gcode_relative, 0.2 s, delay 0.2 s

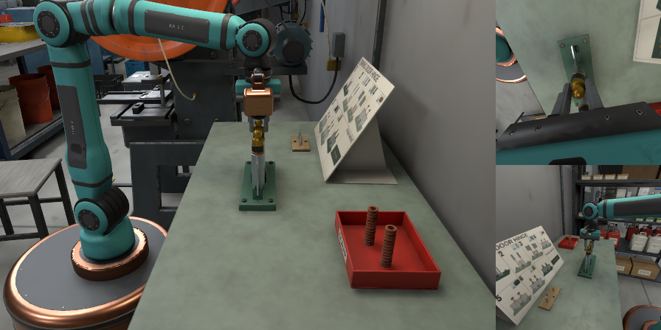R 595 -144 156, 0 0 -100, 100 2 0, 27. Camera 609 -1116 498, -4 91 -42, 100 4 -2

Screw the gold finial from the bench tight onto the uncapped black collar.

G91 G1 X0.2 Y0.3 Z-0.1 A0.0 B0.0 C-23.8 S0.0
